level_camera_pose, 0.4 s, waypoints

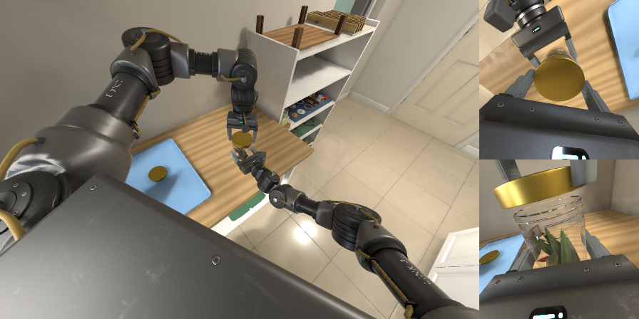R 5 582 487, -53 5 84, 85 0 53, 82. L 10 494 477, -1 100 0, -99 -1 14, 90. Base. Head 26 53. Camera 720, 0 80 59, 100 0 0
R501645372447505584585500553082 L503623369499600500401499514090 B500500500 E500500

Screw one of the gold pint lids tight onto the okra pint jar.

R501645372447506584585499553070 L503626369499600500401499514075
